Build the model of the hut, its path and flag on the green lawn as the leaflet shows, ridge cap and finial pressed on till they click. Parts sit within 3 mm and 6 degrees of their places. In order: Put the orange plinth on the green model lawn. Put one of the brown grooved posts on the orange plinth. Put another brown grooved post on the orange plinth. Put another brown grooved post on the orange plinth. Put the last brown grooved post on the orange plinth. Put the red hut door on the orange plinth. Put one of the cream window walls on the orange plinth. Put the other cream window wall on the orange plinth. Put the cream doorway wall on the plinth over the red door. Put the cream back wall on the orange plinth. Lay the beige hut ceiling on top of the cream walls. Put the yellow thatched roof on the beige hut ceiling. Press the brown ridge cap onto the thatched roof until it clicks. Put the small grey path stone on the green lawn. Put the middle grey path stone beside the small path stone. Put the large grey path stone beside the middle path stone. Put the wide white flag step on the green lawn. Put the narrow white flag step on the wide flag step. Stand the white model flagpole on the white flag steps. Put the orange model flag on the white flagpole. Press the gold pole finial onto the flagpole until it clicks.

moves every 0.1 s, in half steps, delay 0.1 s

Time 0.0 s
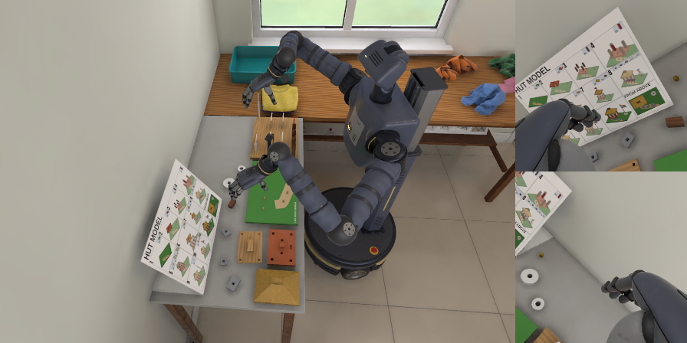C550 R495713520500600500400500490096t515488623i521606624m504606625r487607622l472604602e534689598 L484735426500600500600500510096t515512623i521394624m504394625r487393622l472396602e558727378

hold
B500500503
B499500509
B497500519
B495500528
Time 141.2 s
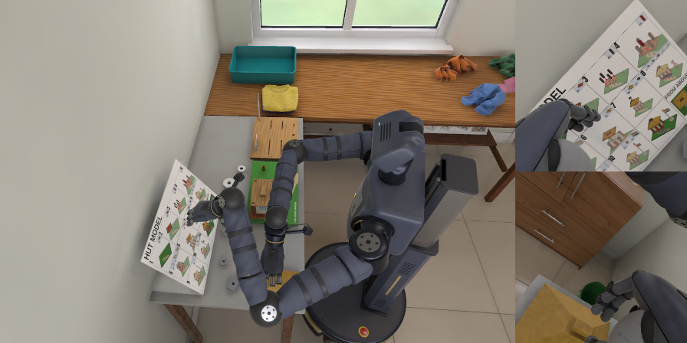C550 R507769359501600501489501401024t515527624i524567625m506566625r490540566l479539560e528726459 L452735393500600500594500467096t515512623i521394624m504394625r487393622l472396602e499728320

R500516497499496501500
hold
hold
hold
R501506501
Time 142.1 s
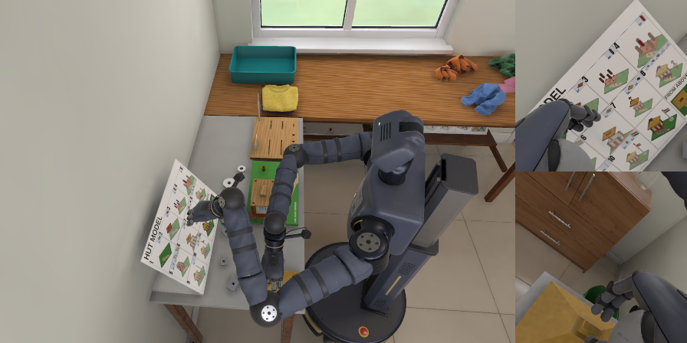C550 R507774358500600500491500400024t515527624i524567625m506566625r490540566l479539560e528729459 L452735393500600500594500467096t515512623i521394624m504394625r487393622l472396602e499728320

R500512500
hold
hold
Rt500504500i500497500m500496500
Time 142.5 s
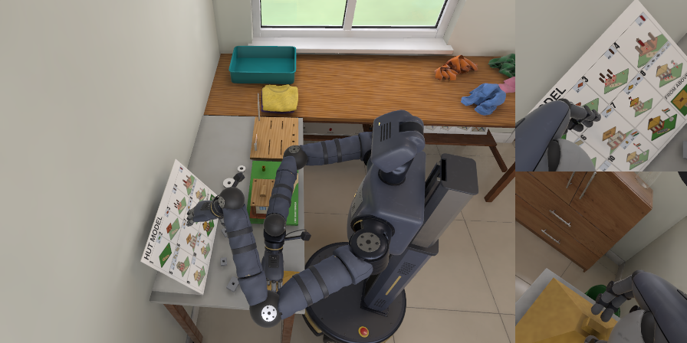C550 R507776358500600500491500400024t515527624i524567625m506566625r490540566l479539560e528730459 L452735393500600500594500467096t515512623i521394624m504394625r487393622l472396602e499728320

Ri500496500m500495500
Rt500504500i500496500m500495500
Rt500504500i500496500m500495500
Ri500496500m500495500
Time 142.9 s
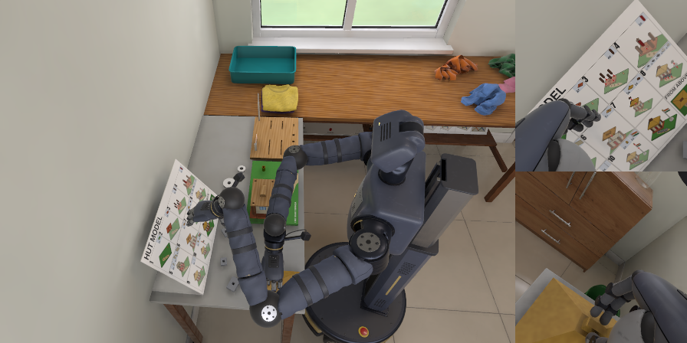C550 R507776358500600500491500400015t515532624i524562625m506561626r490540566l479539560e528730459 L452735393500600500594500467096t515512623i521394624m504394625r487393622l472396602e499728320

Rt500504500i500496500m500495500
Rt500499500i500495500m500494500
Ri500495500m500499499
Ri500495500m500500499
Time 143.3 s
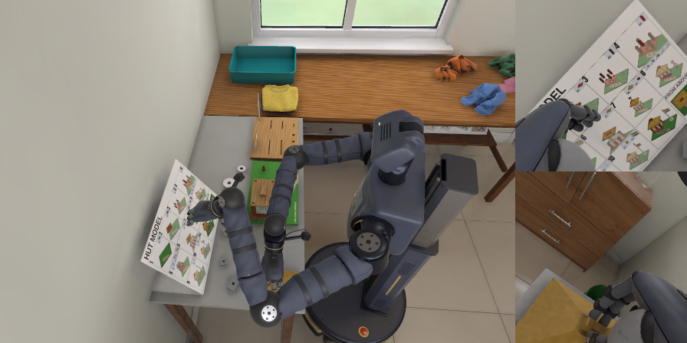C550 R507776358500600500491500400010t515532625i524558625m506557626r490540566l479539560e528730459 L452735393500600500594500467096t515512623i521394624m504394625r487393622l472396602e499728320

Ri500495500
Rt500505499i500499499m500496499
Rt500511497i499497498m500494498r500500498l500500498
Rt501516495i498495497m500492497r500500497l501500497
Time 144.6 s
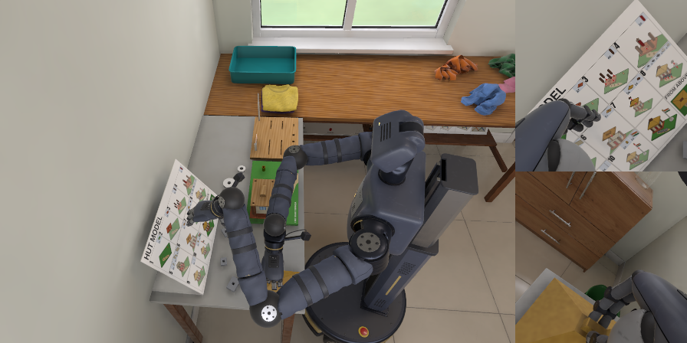C550 R507776359500600500490500400007t515533624i523556625m506555625r491541558l479540553e528730460 L452735393500600500594500467096t515512623i521394624m504394625r487393622l472396602e499728320

R500454531500516500500r499501498l500501498e495460532
R495442549500526500500e497450551
R495438561500532500500e501450561
R496440565501536499500e506428564
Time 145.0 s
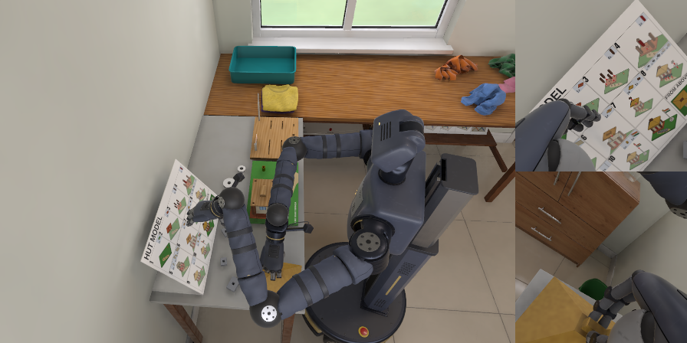C550 R507767365500600500479500402007t515533624i523556625m506555625r490542556l478541551e528723466 L452735393500600500594500467096t515512623i521394624m504394625r487393622l472396602e499728320

R494444565501536499500e511424560
R494450565500536500500
R492456566500536500500
R491464568501536499500
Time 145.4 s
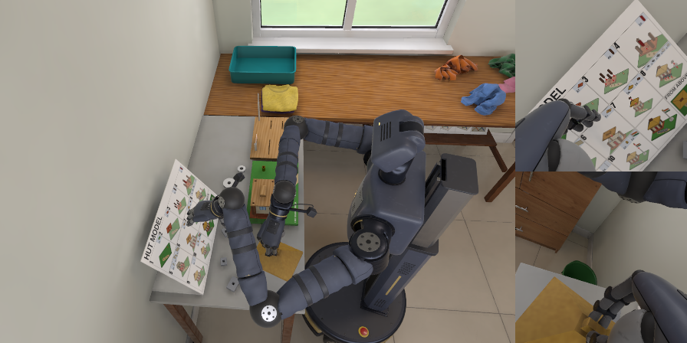C550 R506755379500600500453500412007t515533624i523556625m506555625r490542556l478541551e530709480 L452735393500600500594500467096t515512623i521394624m504394625r487393622l472396602e499728320

R489468569501536499500
R489472569500536500500
R488476573500536500500
R486480578501536499500e528476551
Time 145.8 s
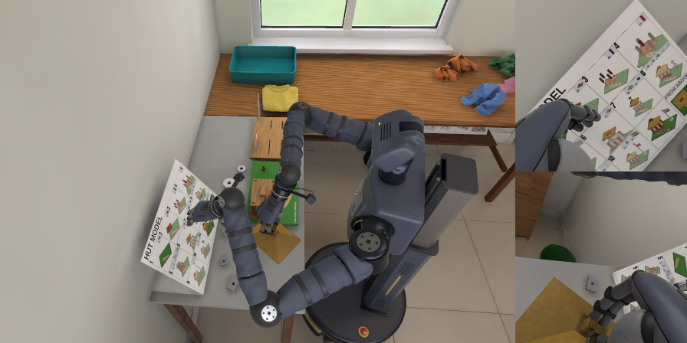C550 R503748395500600500430500428007t515533624i523556625m506555625r490542556l478541551e534703492 L452735393500600500594500467096t515512623i521394624m504394625r487393622l472396602e499728320

R488484582501534499500i499494498m499492496r500501500e528488551
R488486585503534500500e529498553
R486486589501536501500
R485486593500536500500
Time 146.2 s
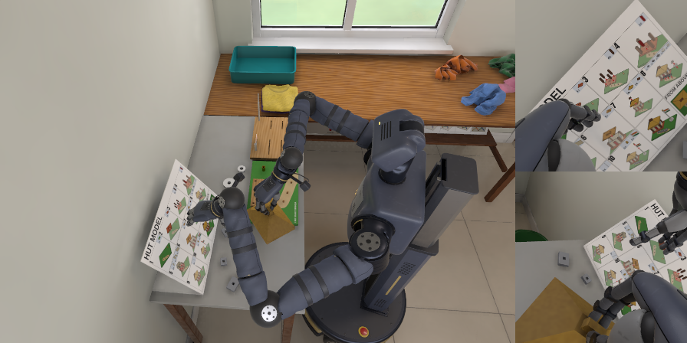C550 R500744415500600500412500453007t516533624i523556625m506555625r490542556l478541551e543701507 L452735393500600500594500467096t515512623i521394624m504394625r487393622l472396602e499728320

R489486595501536499500
R490488593501536499500
R492490586500536500500
R492494578500536500500e535490533
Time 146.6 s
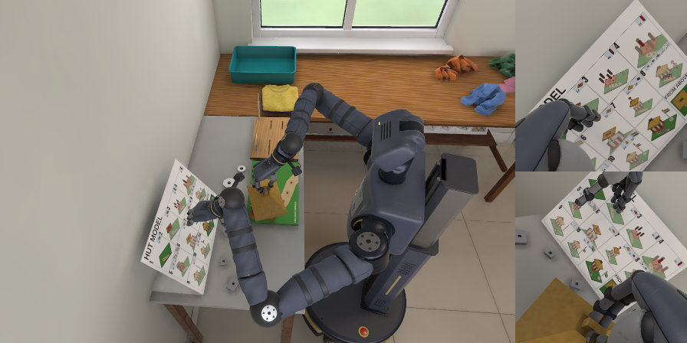C550 R498741434500600500403500476007t516533624i523556625m506555625r490543556l478541551e550700516 L452735394500600500594500467096t515512623i521394624m504394625r487393622l472396602e499728320

R494504559503534500500
R497512540503530500500
R497516520501520499500
R499518507500512500500
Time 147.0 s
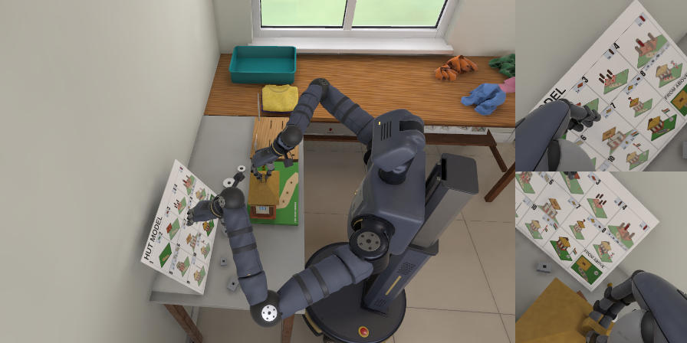C550 R497742447500600500400500502007t516533624i523556625m506555625r490543556l478541551e555699521 L452735394500600500594500467096t515512623i521394624m504394625r487393622l472396602e499728320

R500512500
hold
hold
R499502501503494500500
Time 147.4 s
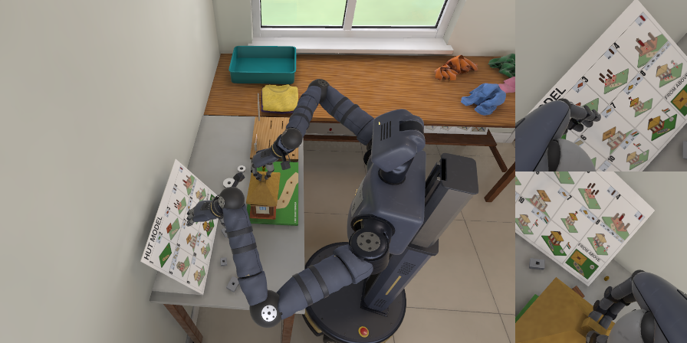C550 R496745448500600500400500507007t516533624i523556625m506555625r490543556l478541551e555700521 L452735394500600500594500467096t515512623i521394624m504394625r487393622l472396602e499728320

R496504501504490501500t500513496
R497506500503492503500
R500506500
R503506500
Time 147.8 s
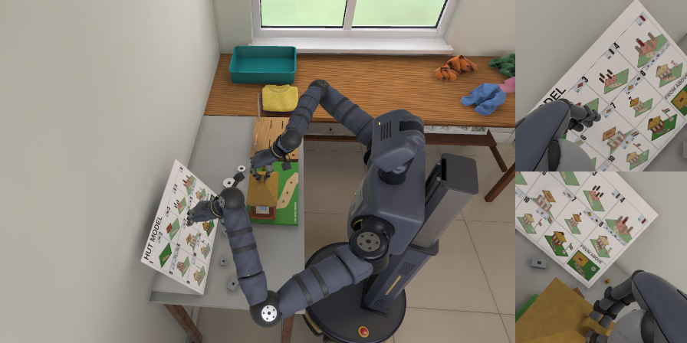C550 R496746448499600502400499502007t515533624i523556625m506555625r490543556l478541551e555701521 L452735394500600500594500467096t515512623i521394624m504394625r487393622l472396602e499728320

R501508499
R500508500
R500508500
R500510500
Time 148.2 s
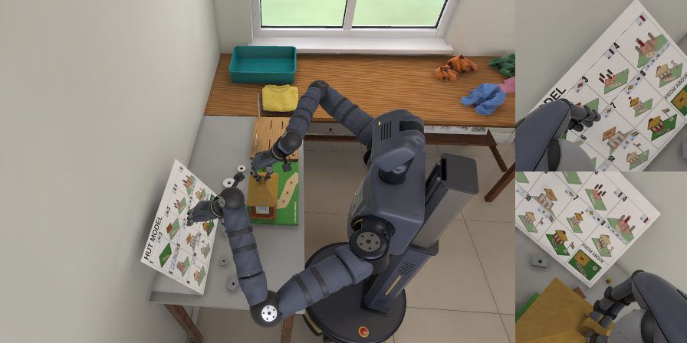C550 R496747448499600502400499502007t515533624i523556625m506555625r490543556l478541551e555702521 L452735394500600500594500467096t515512623i521394624m504394625r487393622l472396602e499728320

R500512500
R501512499
R503510500
R503506500
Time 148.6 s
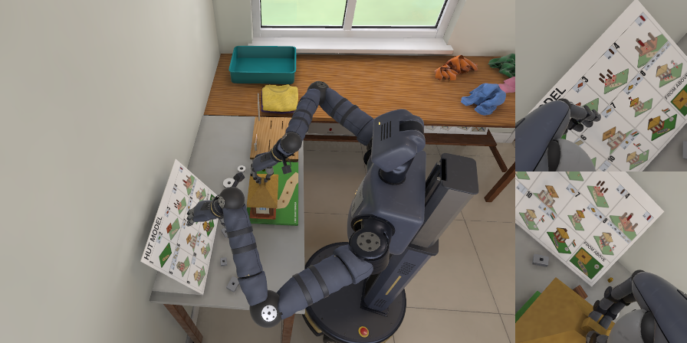C550 R496750448499600502400499502007t515533624i523556625m506555625r490543556l478541551e554703521 L452735394500600500594500467096t515512623i521394624m504394625r487393622l472396602e499728320

hold
R500502500
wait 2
Li499500500m500504500
Li498500500m500524497r500516501l500505502
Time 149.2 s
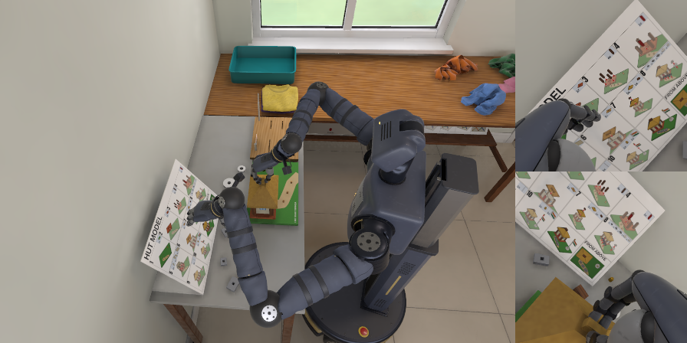C550 R496751448499600502400499502007t515533624i523556625m506555625r490543556l478541551e554704522 L452735393500600500594500467096t515512623i521394624m504394625r487393622l472396602e499728320

Li496500500m501550480r500543492l502529507
Li495500500m502555456r502562465l506558491
Lm502534457r503548448l507558463
Lm501512474r502522458l504532455
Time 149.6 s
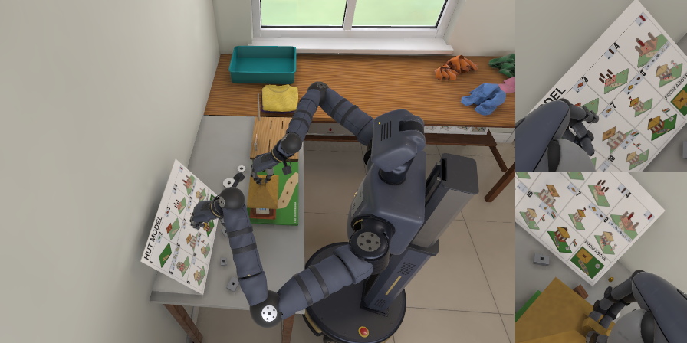C550 R496751448499600502400499502007t515533624i523556625m506555625r490543556l478541551e554704522 L452735393500600500594500467072t515512623i516395624m506454586r489457589l478454593e499728320

Ll501507467
Lm500501495l500500490
Rt499511497i500495499 Lr500499496l501500495
Rt500505499i500498500m500497499 Ll501500498
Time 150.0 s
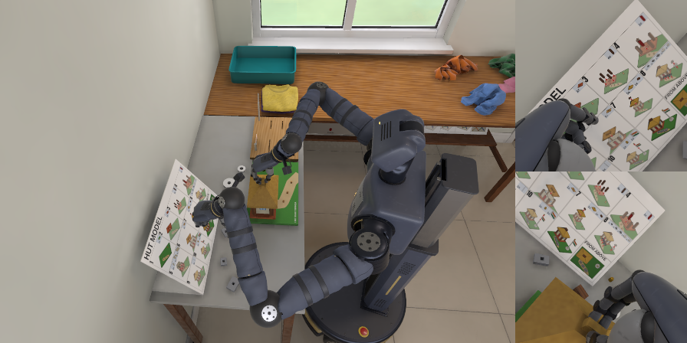C550 R496751448499600502400499502007t515533624i523556625m506555625r490543556l478541551e554704522 L452735393500600500594500467071t515512623i515396624m506456576r490461569l479462562e499728320

Rt500499500i500501500m500501500
Rt500498500i499502500m500502500
Rt500497500i499503500m500503500
R500502500t500496500i500504500m500504500
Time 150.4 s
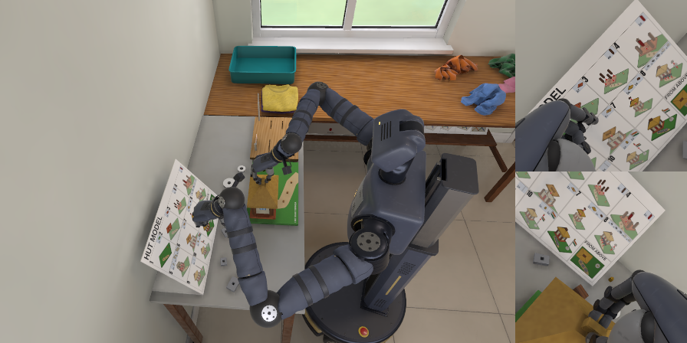C550 R496751448499600502400499502011t515531624i523558625m506557625r490543556l478541551e554704522 L452735393500600500594500467071t515512623i515396624m506456575r490460567l479461560e499728320

Ri500505500m500504500
Rt500500499i500505500m500506500r500498503l500498502
Rt500501500i500503500m500505500r500497503l501497503
Rr500499506l500499505
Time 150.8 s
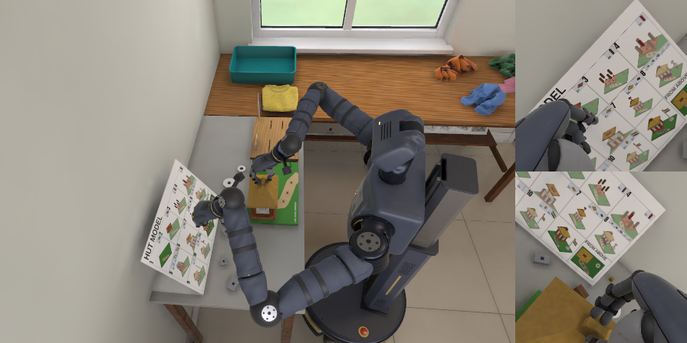C550 R496751448499600502400499502019t515528624i523563625m506562625r490541558l478540552e554704522 L452735393500600500594500467071t515512623i515396624m506456575r490460567l479461560e499728320

Ri501501500r500500504l500500503 Lt500498501i500502501
R500486500r500500503l500500502 L503508511500506500500t500489501i500511501
R501470501r500500502l501500502 L504520524500514500500t500488501i500512501
R504458510r500500502 L507532538500524500500t500487501i500512500
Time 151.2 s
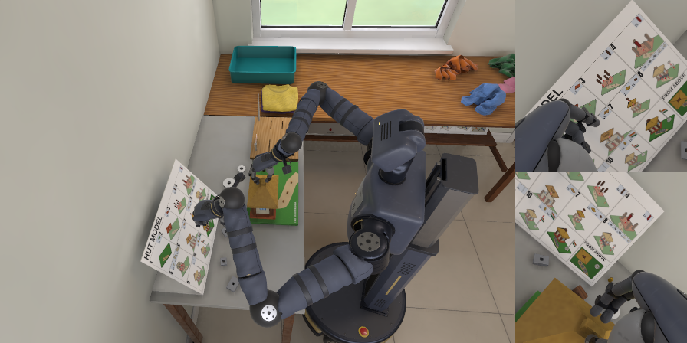C550 R496748448499600502400499502021t515529624i524564625m506565625r490540563l478539556e555702522 L453737396500600500593500462058t515505624i515407626m506456575r490460567l479461560e498729321

R510452524499502499500r500500502e525472514 L509540550500532500500i500510500
R516446545r500500502l500500502 L511542554500536500500i500510500
R523444561r500500502 L511542554500536500500t500497498i500504500
R527446571l500500502 L509540552501536501500t500492499i500503500
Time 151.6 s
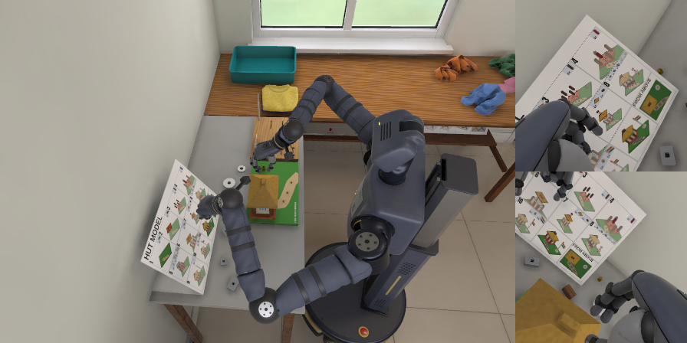C550 R499738455499600501400499503021t515529624i524564625m506565625r490540565l479539558e560698525 L454745406500600500581499442044t515496625i515417626m506456575r490460567l479461560e498733324

R527450577 L508540551501538501500t500499500i500503500
R527454577499500499500 L508540548500538500500t500486500i501519498m500500498r500500498l500499498
R530454577 L508538548501536499500t500496500i500501500m500500499r500500499l500499500
R529456575e566498528 L508536548503536500500t501483498i501511498m500500499r500500499l500500499
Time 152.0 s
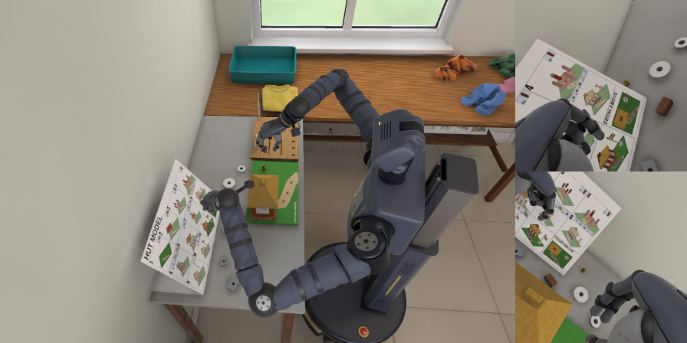C550 R506726474499600500400499503021t515529624i524564625m506565625r490540566l479539560e579698536 L456755418500600500559500419027t515485625i516429625m506456573r490460565l479461559e497739331

R527458571e561498522 L509536547501536501500t500502500i499490501m500500501r500500501l500500501
R522466557e545502515 L509534547500536500500i499493500
R514476540e531502509 L508536545500536500500
R507488521 L507536544500536500500
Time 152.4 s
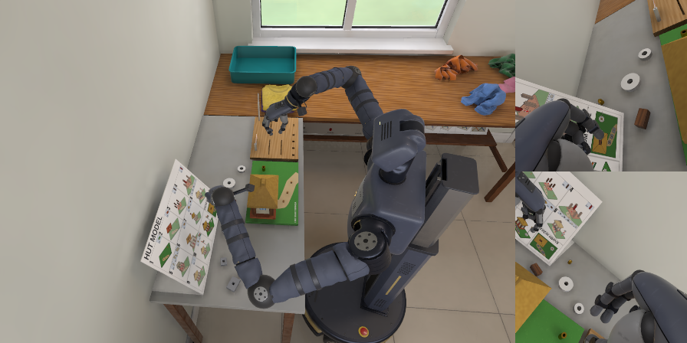C550 R510719486499600500400499503021t515529624i524564625m506565625r490540566l479539560e588698539 L458762428500600500537500407032t515485625i515421626m506457574r490460566l479461560e496742336

R503496506 L507534544500536500500
L509534544501538501500
L508536543501538501500
L507536541500536500500
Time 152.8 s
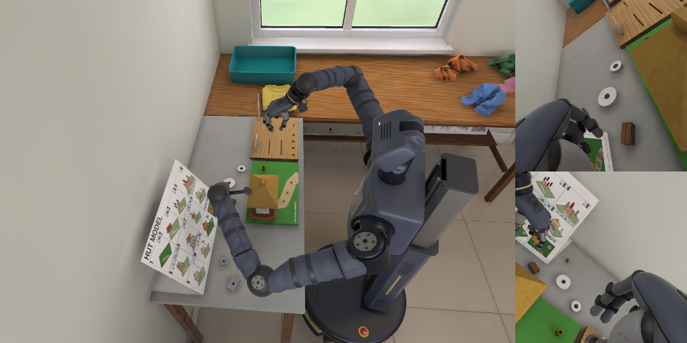C550 R511718488500600500400500503021t515529624i524564625m506565625r490540566l479539560e590698540 L460770438500600500509500400034t515487625i515419625m506456574r490460566l479461560e495745346

L507534541500536500500
L507534538500536500500
R500500500 L507536535500536500500
L507536530501536501500
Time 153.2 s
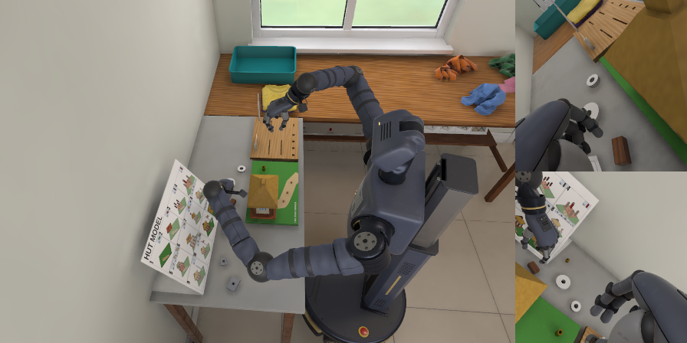C550 R511718488500600501400500503021t515529624i524564625m506565625r490540566l479539560e590698540 L461778447500600500481500402034t515487625i515419625m506456574r490460566l479461560e495746357

L505534523501534501500
L503528514500524500500
L501522507500514500500
L500514500
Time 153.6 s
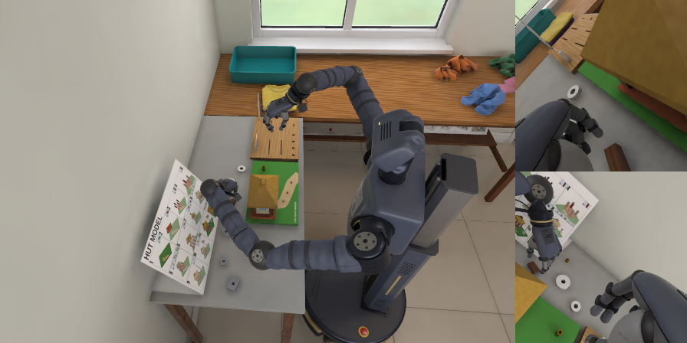C550 R511718488500600501400500503021t515529624i524564625m506565625r490540566l479539560e590698540 L462785451500600500460500408034t515487625i515419625m506456574r490460566l479461560e496747368

hold
hold
L500500500
hold
L499506499
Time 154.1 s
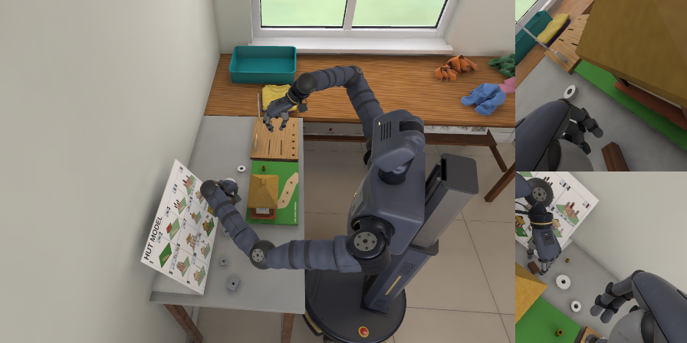C550 R511718488500600500400500503021t515529624i524564625m506565625r490540566l479539560e590698540 L462786451500600500459500409034t515487625i515419625m506456574r490460566l479461560e496747368

L499512499
L499518499
L499520499
L500516500
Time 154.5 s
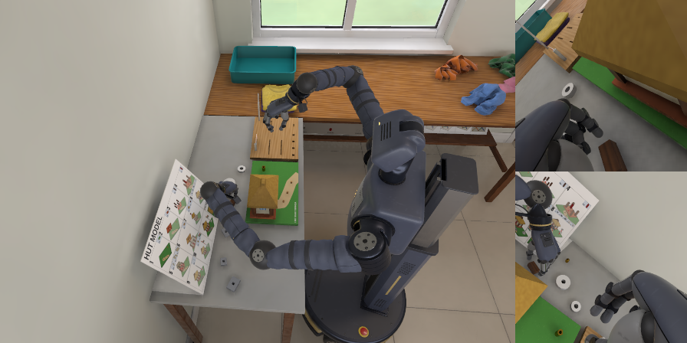C550 R511718488500600500400500503021t515529624i524564625m506565625r490540566l479539560e590698540 L462790451500600500459500409034t515487625i515419625m506456574r490460566l479461560e497749369

L500512500
hold
L500502500
Lt500496500i500503500
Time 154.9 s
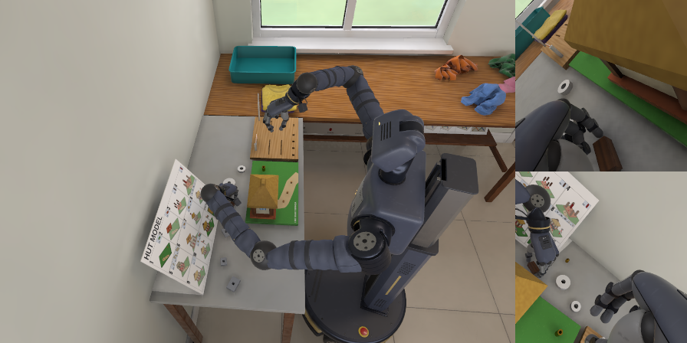C550 R511718488500600500400500503021t515529624i524564625m506565625r490540566l479539560e590698540 L462792451500600500459500409034t515487625i515419625m506456574r490460566l479461560e497749369

Lt500494500i500505500
Lt500494500i500505500
Lt499495500i500505500
Lt499496500i500505500
